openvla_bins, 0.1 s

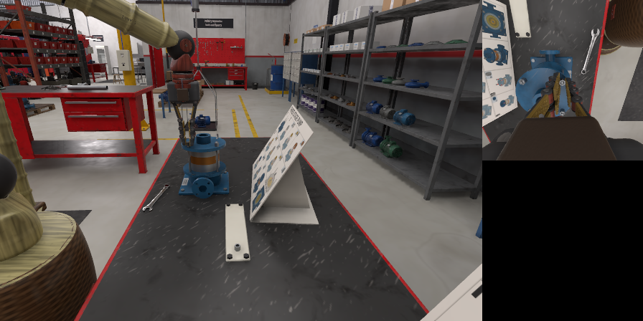R -173 -70 865, 0 93 36, -100 4 -9, 11. Camera 435, 1 -93 -36

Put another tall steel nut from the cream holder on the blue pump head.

128 128 128 128 169 145 18
